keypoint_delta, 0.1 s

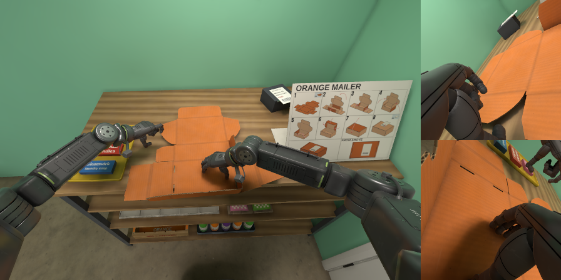R 18 617 366, -2 100 1, -94 -2 34, 75, tips 12 -4 104, 18 83 105, 4 83 106, -11 84 102, -23 83 88. L -211 568 496, 27 93 27, -66 38 -65, 31, tips 12 -9 91, 13 -70 91, 5 -37 62, -8 -34 56, -18 -33 50. Base. Head -3 49. Camera 631, 0 76 65, 100 0 0

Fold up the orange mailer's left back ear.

R498510501510498495501503498t500501500i500499500m499507501r500500500l500499500 L501508502500499500495504495t500500500i500501500m500500500r500500500l500500500 B500500500
